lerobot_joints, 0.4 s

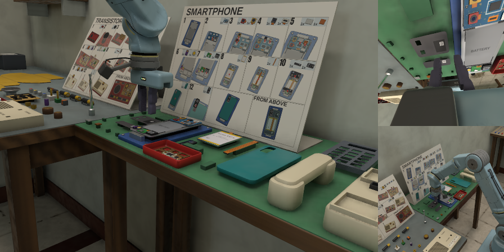R joints 8 31 9 101 -21 57 -11, 567 -14 52, 0 0 -100, 0 -100 0, 23. Torso joints 389. Camera 104 -597 222, 70 66 -28, 69 -72 4
{"j1.pos": 8.1, "j2.pos": 30.9, "j3.pos": 9.1, "j4.pos": 100.9, "j5.pos": -21.3, "j6.pos": 56.9, "j7.pos": -11.2, "grip.pos": 32, "t1.pos": 388.9}

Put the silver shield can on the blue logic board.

{"j1.pos": 0.1, "j2.pos": 25.3, "j3.pos": 10.0, "j4.pos": 111.5, "j5.pos": -19.3, "j6.pos": 51.2, "j7.pos": -0.2, "grip.pos": 32, "t1.pos": 388.9}
